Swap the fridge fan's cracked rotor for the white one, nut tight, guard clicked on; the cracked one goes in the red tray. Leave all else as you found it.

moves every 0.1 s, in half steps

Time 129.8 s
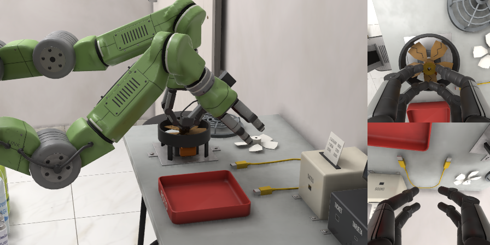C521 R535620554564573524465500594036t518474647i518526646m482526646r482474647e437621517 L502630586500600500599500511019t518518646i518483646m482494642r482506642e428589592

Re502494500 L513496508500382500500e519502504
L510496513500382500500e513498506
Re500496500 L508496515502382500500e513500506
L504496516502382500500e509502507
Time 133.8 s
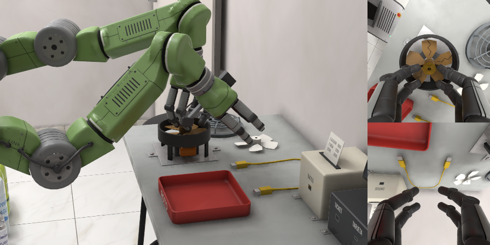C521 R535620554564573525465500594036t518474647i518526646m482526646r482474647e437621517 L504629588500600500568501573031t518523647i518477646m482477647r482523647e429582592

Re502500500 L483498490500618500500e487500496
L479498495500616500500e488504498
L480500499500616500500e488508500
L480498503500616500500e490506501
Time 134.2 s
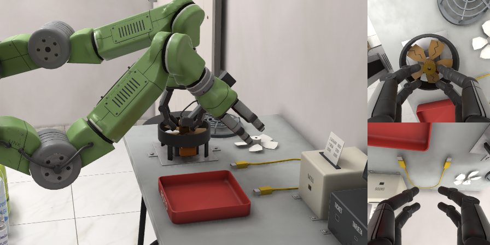C521 R535620554564573525465500594036t518474647i518526646m482526646r482474647e437621517 L500629587500600500599500483031t518523647i518477646m482477647r482523647e425583592

Re502500500 L481498507500616500500e486500504
L481500510500618500500e491502505
L483500512500618500500e491502505
L488498516500616500500e497504506
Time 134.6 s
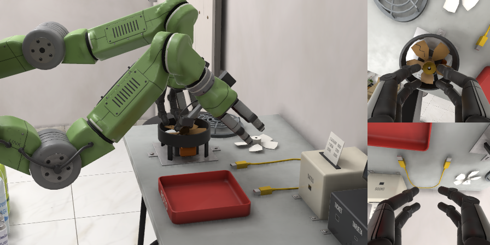C521 R535620554564573525465500594036t518474647i518526646m482526646r482474647e437621517 L497629588500600500559500419031t518523647i518477646m482477647r482523647e422584593

Re502502502 L492498515500612500500e497498506
L494500513500592500500e499492506
L495498511500566500500e502496504
Re500490500 L497498506500534500500
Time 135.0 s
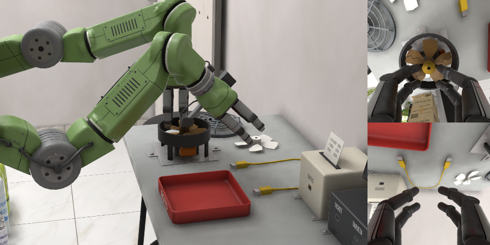C521 R535620554564573525465500594036t518474647i518526646m482526646r482474647e437621517 L496629591500600500491500400031t518523647i518477646m482477647r482523647e421583594

hold
L498498500
hold
Lt500497500i500502501m500503500r500497500
Lt500492500i500507501m500509500r500491500
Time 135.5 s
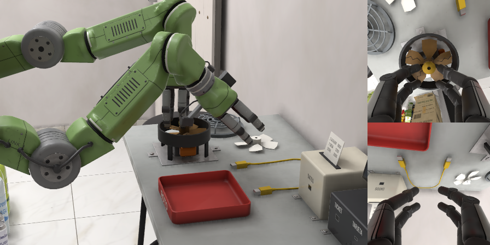C521 R535620554564573525465500594036t518474647i518526646m482526646r482474647e437621517 L496629591500600500490500401030t518523647i518477646m482477647r482523647e421584594

Lt500489500i500511500m500511500r500489500
Lt500496499i500506498m500507498r500493498
Lt500492496i500513495m500511495r500489495
Lt500486493i500521490m500516491r500484491
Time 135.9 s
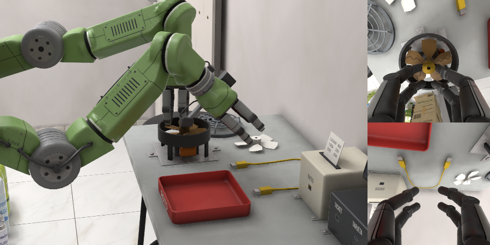C521 R535620554564573525465500594036t518474647i518526646m482526646r482474647e437621517 L496629591500600500490500401022t518519647i518481647m482488645r482512645e421584594

L498498500500498500500t500485493i500522490m500515492r500485492
L498500496500478500500t500483493i500523490m500513494r500487494
L499502492500452500500m500511496r500489496
L500502488500420500500t500486495i500519493m500507498r500493498
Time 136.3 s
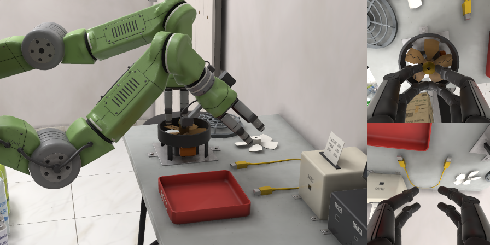C521 R535620554564573525465500594036t518474647i518526646m482526646r482474647e437621517 L497630591500600500508500400020t518517646i518482646m482494642r482506642e421585593

L504500485500396500500t500486495m500508497r500492497
L506500487500384500500t500484494i500522491m500510495r500490495
L511500489500382500500m500511495r500489495
L513500490500382500500e522508495
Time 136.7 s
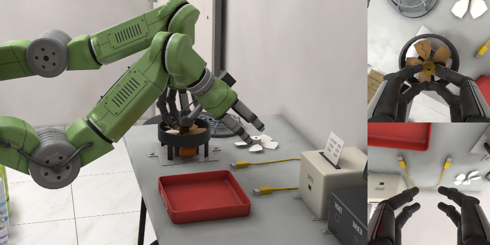C521 R535620554564573525465500594036t518474647i518526646m482526646r482474647e437621517 L498630587500600500579500438019t518517646i518482646m482494642r482506642e424589592

L513498494500382500500e518496498
L514498498500382500500e516494500
Re504498501 L514498502500382500500e520500501
L513498506500382500500e517500504
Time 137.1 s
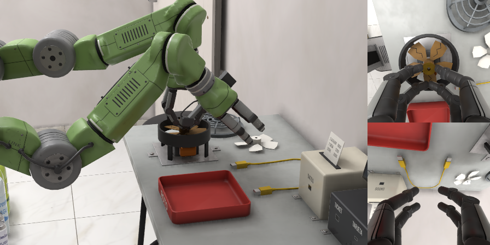C521 R535620554564573525465500594036t518474647i518526646m482526646r482474647e437621517 L502630587499600500598501522019t518517646i518482646m482494643r482506643e428588592

Re502498500 L511498509500382498500e517504504
Re502496500 L510498513500382498500e515504506
L508498515500382500500e511498509
Re502496500 L504496516500384500500e511502509
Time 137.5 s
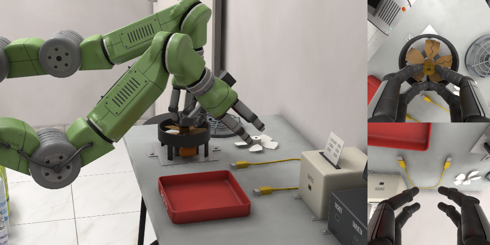C521 R535620554564573525465500594036t518474647i518526646m482526646r482474647e437621517 L505630589500600500545500589019t518517646i518482646m482494643r482506643e431588593

L500496518500382500500e503502510
L496496519500382498500e501500510
L492496517500384498500e497502508
L488496516500384500500e497502508
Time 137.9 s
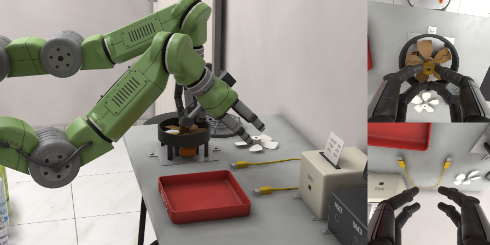C521 R535620554564573525465500594036t518474647i518526646m482526646r482474647e436620517 L505629593500600500459500591019t518517646i518482646m482494643r482506643e431589594

Re502500500 L486496514500382500500e493496507
L483496510500382500500e493498505
Re502502502 L481496507500382500500e488496504
Re504502501 L480496503500382500500t501484493i499523490e486494504
